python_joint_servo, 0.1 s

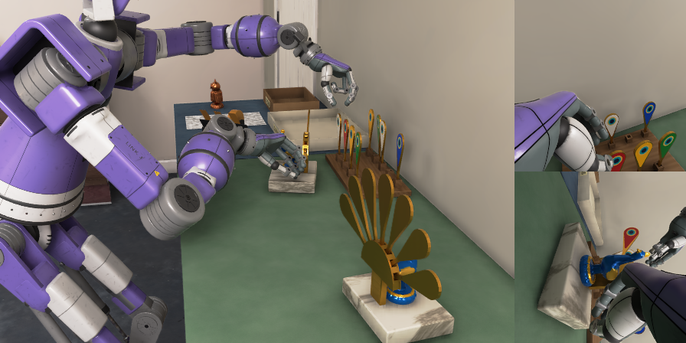R joints 68 7 -76 107 -14 -69 9, 489 149 878, 73 -14 -67, 37 90 22, 5, tips 15 37 124, 21 56 126, 3 58 126, -12 57 122. L joints 109 72 -78 94 87 -45 41, 601 320 1016, 13 -48 -87, -98 -19 -5, 22, tips 15 -29 124, 23 -66 125, 6 -66 125, -10 -40 66. Torso joints 409. Base. Camera 542 -1119 1371, -11 93 -36, 99 11 -2
right.servo_j([1.181, 0.129, -1.321, 1.869, -0.239, -1.203, 0.158])
right.gripper.move(0.005)
right.move_thumb(0.015, 0.037, 0.124)
right.move_index(0.021, 0.056, 0.126)
right.move_middle(0.003, 0.058, 0.126)
right.move_ring(-0.012, 0.057, 0.122)
left.servo_j([1.895, 1.263, -1.358, 1.634, 1.526, -0.788, 0.722])
left.gripper.move(0.022)
left.move_thumb(0.015, -0.029, 0.124)
left.move_index(0.023, -0.066, 0.125)
left.move_middle(0.006, -0.066, 0.125)
left.move_ring(-0.010, -0.040, 0.066)
torso.move(0.409)
base.move(0.000, 0.000, 0.000)

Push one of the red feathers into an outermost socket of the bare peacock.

right.servo_j([1.181, 0.128, -1.321, 1.868, -0.239, -1.203, 0.158])
right.gripper.move(0.004)
right.move_index(0.022, 0.057, 0.125)
right.move_middle(0.003, 0.057, 0.125)
right.move_ring(-0.012, 0.056, 0.122)
left.servo_j([1.891, 1.202, -1.385, 1.646, 1.345, -0.801, 0.888])
left.move_thumb(0.015, -0.028, 0.124)
left.move_index(0.023, -0.066, 0.126)
left.move_middle(0.006, -0.065, 0.125)
